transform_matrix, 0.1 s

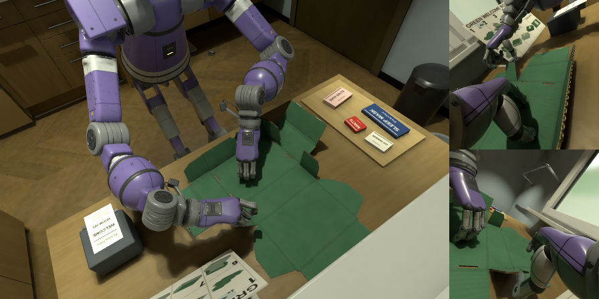R 641 -149 60, 20 37 -91, 49 76 42, 31, tips 17 15 108, 15 80 110, 6 43 74, -10 40 66. L 495 -27 17, 1 -1 -100, -74 67 -1, 53, tips 15 -12 124, 21 -81 125, 4 -79 125, -12 -81 122. Base. Camera 874 -296 722, -53 29 -79, 58 81 -9
right matrix: -0.849 0.490 0.197 0.641 0.527 0.764 0.372 -0.149 0.032 0.420 -0.907 0.060; gripper: 0.031; thumb: 0.017 0.015 0.108; index: 0.015 0.080 0.110; middle: 0.006 0.043 0.074; ring: -0.010 0.040 0.066
left matrix: -0.669 -0.744 0.005 0.495 -0.744 0.669 -0.006 -0.027 0.001 -0.008 -1.000 0.017; gripper: 0.053; thumb: 0.015 -0.012 0.124; index: 0.021 -0.081 0.125; middle: 0.004 -0.079 0.125; ring: -0.012 -0.081 0.122
base: 0.000 0.000 0.000

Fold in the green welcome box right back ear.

right matrix: -0.848 0.493 0.195 0.642 0.529 0.761 0.376 -0.123 0.036 0.422 -0.906 0.062; thumb: 0.019 0.016 0.108; middle: 0.006 0.043 0.075
left matrix: -0.667 -0.745 0.000 0.494 -0.745 0.667 0.001 -0.024 -0.001 0.001 -1.000 0.002; gripper: 0.050; thumb: 0.015 -0.014 0.125; index: 0.021 -0.079 0.125; middle: 0.004 -0.080 0.125
